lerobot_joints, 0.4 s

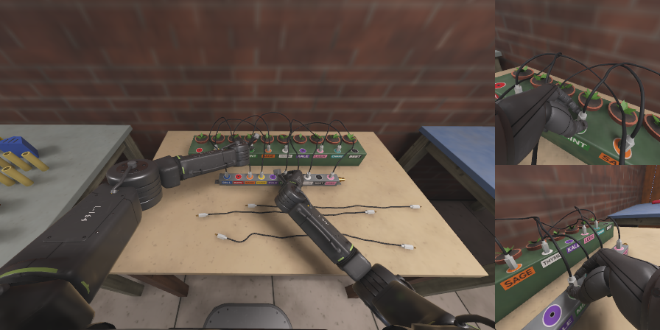R joints 19 21 -39 100 -27 -70 127, 592 -154 863, 72 30 -63, 44 -90 6, 3, tips 14 28 104, 14 49 106, 5 38 52, -9 36 47, -18 35 42. L joints 71 12 -94 65 16 -50 145, 709 -9 909, 50 -57 -66, -74 -67 1, 2, tips 13 -29 104, 14 -50 105, 6 -38 52, -8 -36 47, -18 -35 42. Torso joints 739. Base. Camera 133 0 1409, 68 1 -73, 1 -100 0
{"right_j1.pos": 18.9, "right_j2.pos": 21.1, "right_j3.pos": -39.3, "right_j4.pos": 100.0, "right_j5.pos": -26.9, "right_j6.pos": -70.1, "right_j7.pos": 126.7, "right_grip.pos": 4, "right_thumb_x.pos": 13.9, "right_thumb_y.pos": 27.7, "right_thumb_z.pos": 103.8, "right_index_x.pos": 13.9, "right_index_y.pos": 48.9, "right_index_z.pos": 105.6, "right_middle_x.pos": 5.5, "right_middle_y.pos": 38.2, "right_middle_z.pos": 52.3, "right_ring_x.pos": -8.5, "right_ring_y.pos": 36.3, "right_ring_z.pos": 46.9, "right_little_x.pos": -18.2, "right_little_y.pos": 34.8, "right_little_z.pos": 42.4, "left_j1.pos": 71.3, "left_j2.pos": 12.2, "left_j3.pos": -94.2, "left_j4.pos": 65.0, "left_j5.pos": 16.2, "left_j6.pos": -50.1, "left_j7.pos": 145.5, "left_grip.pos": 3, "left_thumb_x.pos": 12.5, "left_thumb_y.pos": -28.9, "left_thumb_z.pos": 104.4, "left_index_x.pos": 14.2, "left_index_y.pos": -49.5, "left_index_z.pos": 105.3, "left_middle_x.pos": 5.5, "left_middle_y.pos": -38.2, "left_middle_z.pos": 52.2, "left_ring_x.pos": -8.2, "left_ring_y.pos": -35.9, "left_ring_z.pos": 46.8, "left_little_x.pos": -18.3, "left_little_y.pos": -35.0, "left_little_z.pos": 42.4, "t1.pos": 739.4, "forward.pos": 0.0, "left.pos": 0.0, "turn_left.pos": 0.0}

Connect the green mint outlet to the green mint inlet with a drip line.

{"right_j1.pos": 18.4, "right_j2.pos": 20.8, "right_j3.pos": -39.5, "right_j4.pos": 99.0, "right_j5.pos": -27.7, "right_j6.pos": -69.2, "right_j7.pos": 127.5, "right_grip.pos": 0, "right_thumb_x.pos": 14.5, "right_thumb_y.pos": 42.9, "right_thumb_z.pos": 97.8, "right_index_x.pos": 15.2, "right_index_y.pos": 33.8, "right_index_z.pos": 99.4, "right_middle_x.pos": 5.5, "right_middle_y.pos": 38.3, "right_middle_z.pos": 52.3, "right_ring_x.pos": -8.5, "right_ring_y.pos": 36.0, "right_ring_z.pos": 46.3, "right_little_x.pos": -17.8, "right_little_y.pos": 34.9, "right_little_z.pos": 42.3, "left_j1.pos": 70.4, "left_j2.pos": 11.6, "left_j3.pos": -94.3, "left_j4.pos": 63.5, "left_j5.pos": 15.3, "left_j6.pos": -49.1, "left_j7.pos": 145.9, "left_grip.pos": 0, "left_thumb_x.pos": 16.0, "left_thumb_y.pos": -56.2, "left_thumb_z.pos": 91.3, "left_index_x.pos": 18.4, "left_index_y.pos": -23.4, "left_index_z.pos": 91.3, "left_middle_x.pos": 5.5, "left_middle_y.pos": -38.3, "left_middle_z.pos": 52.2, "left_ring_x.pos": -9.1, "left_ring_y.pos": -35.7, "left_ring_z.pos": 47.0, "left_little_x.pos": -17.7, "left_little_y.pos": -34.2, "left_little_z.pos": 43.0, "t1.pos": 739.2, "forward.pos": 0.1, "left.pos": 0.0, "turn_left.pos": 0.0}
